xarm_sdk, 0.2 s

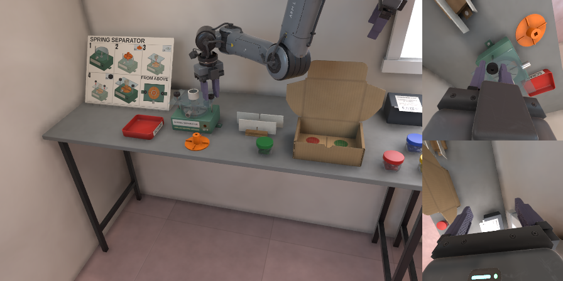R 304 -57 335, 28 19 -94, 89 -43 17, 94. L 339 496 134, 0 0 -100, -37 93 0, 33. Base. Camera -763 559 697, 82 -4 -57, -9 -99 -7
right.set_servo_cartesian([303.7, -56.7, 335.4, 169.5, -17.0, 67.2])
right.set_gripper_position(850)
left.set_servo_cartesian([338.9, 496.1, 133.7, 179.9, -0.2, -158.1])
left.set_gripper_position(294)
base.move(0.0, 0.0, 0.0)

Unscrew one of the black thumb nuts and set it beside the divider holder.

right.set_servo_cartesian([303.9, -56.6, 335.4, 169.5, -17.0, 67.2])
left.set_servo_cartesian([338.9, 496.0, 133.7, 179.9, -0.2, -185.0])
base.move(0.0, 0.1, 0.0)
